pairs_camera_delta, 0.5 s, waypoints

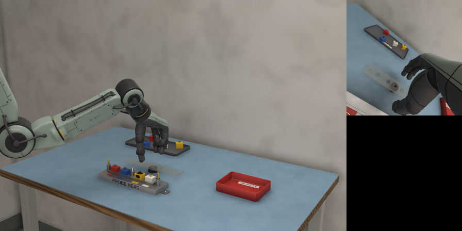R -77 125 1467, 0 96 27, 56 -23 80, 73, tips 19 10 149, 31 102 150, 9 102 150, -14 49 79. Camera 592, 0 -96 -27

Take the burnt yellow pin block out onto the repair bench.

position x=-30 y=+13 z=-89 rotation rx=+0.1 ry=-0.6 rz=+0.5 grip=+1 thumb thumb_x=+1 thumb_y=+0 thumb_z=+0 index index_x=+0 index_y=+0 index_z=+0 middle middle_x=+0 middle_y=+0 middle_z=+0 ring ring_x=+0 ring_y=+0 ring_z=+1
